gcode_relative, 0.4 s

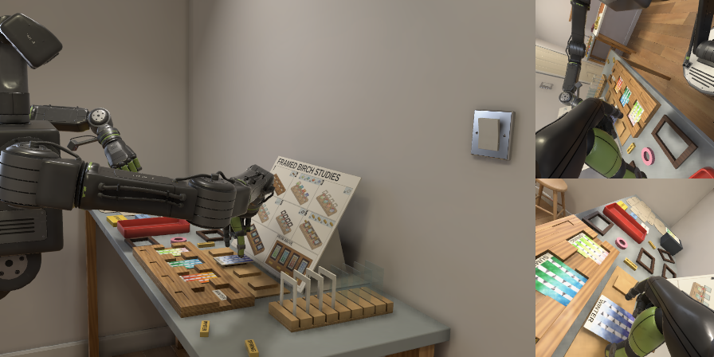R 531 57 50, 0 1 -100, -1 100 1, 52, tips 15 1 124, 15 92 126, 6 43 74, -10 41 66, -21 39 59. L 318 334 171, 44 -3 -90, 8 100 1, 64, tips 15 7 124, 15 -100 125, 6 -44 75, -10 -40 66, -22 -39 59. Base. Camera 19 -1223 461, 42 89 -16, 91 -42 3

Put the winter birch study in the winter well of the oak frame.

T1 G91 G1 X0.2 Y-0.4 Z-21.5 A-0.1 B-0.4 C0.5 S52.2
T2 G91 G1 X0.0 Y0.0 Z0.0 A0.0 B0.0 C0.0 S63.4
